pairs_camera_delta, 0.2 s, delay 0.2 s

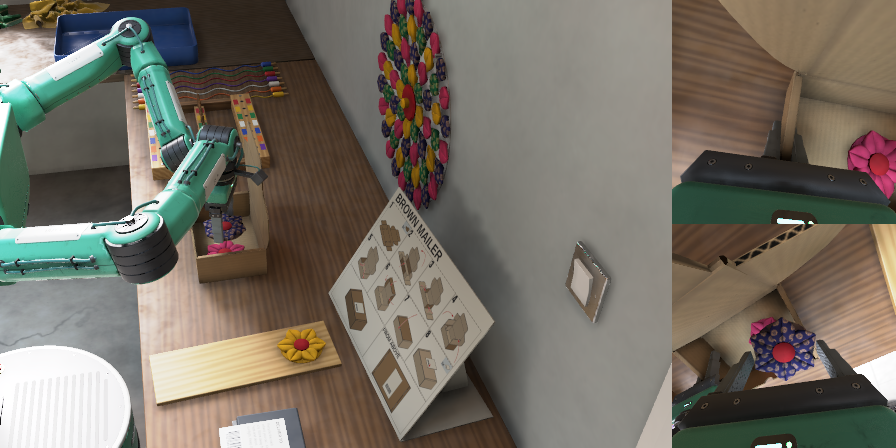R -250 -1 1705, -3 80 60, -10 60 -80, 92. L -274 -30 1925, 44 64 63, 24 59 -77, 9. Base. Camera 1963, 3 -80 -60

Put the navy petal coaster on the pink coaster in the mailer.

R: position x=-11 y=+16 z=+65 rotation rx=+0.3 ry=+0.0 rz=+0.0 grip=-4 | L: position x=+1 y=+2 z=+3 rotation rx=+0.4 ry=+0.7 rz=-1.2 grip=-1 | base forward=+0 left=+0 turn_left=+0.0
